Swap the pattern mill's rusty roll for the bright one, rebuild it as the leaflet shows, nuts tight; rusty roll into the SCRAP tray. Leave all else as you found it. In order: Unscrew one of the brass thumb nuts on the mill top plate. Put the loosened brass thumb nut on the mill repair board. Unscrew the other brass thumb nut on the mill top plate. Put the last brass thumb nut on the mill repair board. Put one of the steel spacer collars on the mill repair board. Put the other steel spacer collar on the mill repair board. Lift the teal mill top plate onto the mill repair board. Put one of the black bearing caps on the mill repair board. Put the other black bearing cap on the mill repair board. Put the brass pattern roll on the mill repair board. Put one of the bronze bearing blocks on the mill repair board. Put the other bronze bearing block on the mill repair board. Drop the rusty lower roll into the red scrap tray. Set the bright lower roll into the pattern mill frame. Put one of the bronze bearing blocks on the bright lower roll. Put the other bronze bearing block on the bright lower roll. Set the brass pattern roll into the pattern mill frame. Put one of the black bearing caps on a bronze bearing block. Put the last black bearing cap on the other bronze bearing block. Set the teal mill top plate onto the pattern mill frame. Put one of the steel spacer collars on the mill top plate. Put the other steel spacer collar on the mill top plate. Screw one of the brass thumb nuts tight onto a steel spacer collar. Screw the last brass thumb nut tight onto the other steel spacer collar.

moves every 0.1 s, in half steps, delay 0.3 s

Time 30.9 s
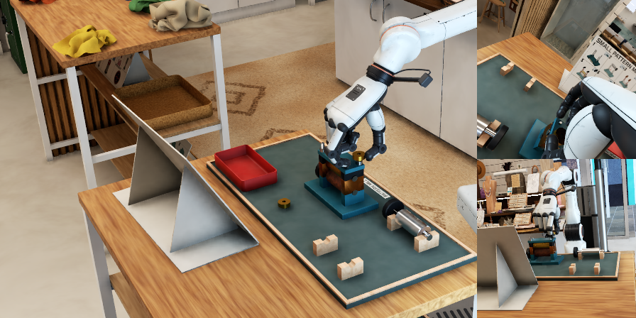C527 R546716649501600500410501457023t527534655i524595656m509562605r486558594l469555584e668650711

R553502533
R552498505t501500500
R526500471t501499500
R520502456
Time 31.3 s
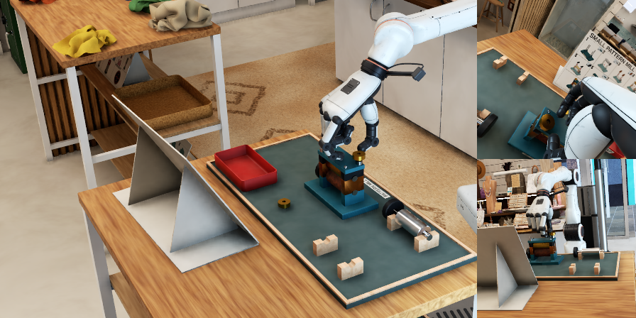C527 R546716658500600499410500457020t523538655i524596656m509562605r486558594l469555584e670650711

R526504455
R493502461i501493498
R453500470
R454502502i500499500
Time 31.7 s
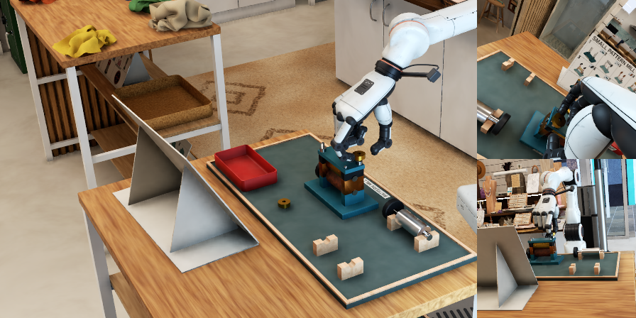C527 R552715653500600500410500457023t524537655i523601658m509562605r486558594l469555584e675651714

R476502533
R480500549
R477502548t495505499i500501500
R510504542t496506499
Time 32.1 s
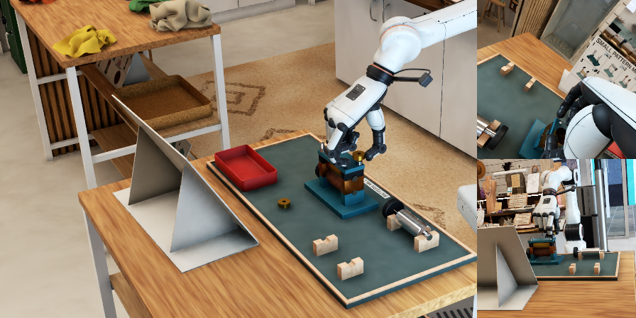C527 R546716649501600500410501457024t528534655i524596656m509562605r486558594l469555584e668650711

R552502531
R551498503t501500500
R526498471
R520502456t501499500
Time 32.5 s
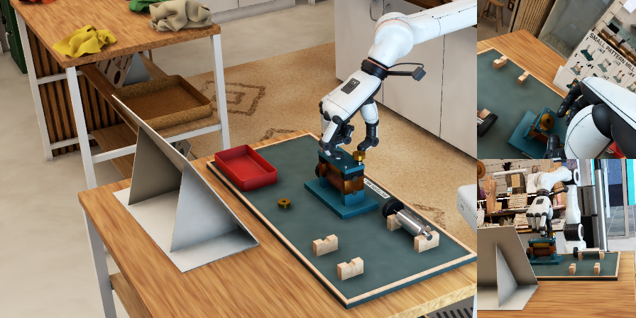C527 R546716658500600499410500457020t523538655i524597656m509562605r486558594l469555584e670650711

R524504456i501495499
R493502461
R453500470i501494498
R454502502i500499499
